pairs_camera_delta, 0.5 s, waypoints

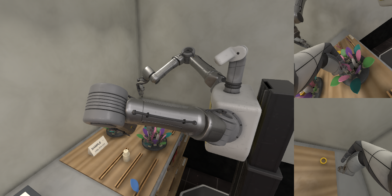R -53 -31 1231, 4 92 38, -53 -31 79, 7, tips 16 34 135, 16 67 136, 7 48 80, -11 44 71. L 26 208 875, 9 87 48, -46 47 -76, 0, tips 17 -44 134, 18 -60 135, 7 -48 69, -11 -46 62. Base. Camera 641, -3 -92 -38

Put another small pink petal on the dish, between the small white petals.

R: position x=+0 y=+0 z=+0 grip=-1 thumb thumb_x=+0 thumb_y=+0 thumb_z=+0 index index_x=+0 index_y=+0 index_z=+0 middle middle_x=+0 middle_y=+0 middle_z=-1 ring ring_x=+0 ring_y=+0 ring_z=+0 | L: position x=+1 y=+20 z=+7 rotation rx=+0.5 ry=+1.2 rz=+0.4 grip=+1 thumb thumb_x=+0 thumb_y=-6 thumb_z=-2 index index_x=+1 index_y=+5 index_z=-2 middle middle_x=+0 middle_y=+1 middle_z=+1 ring ring_x=+0 ring_y=+0 ring_z=+0 | base forward=+0 left=+0 turn_left=+0.0
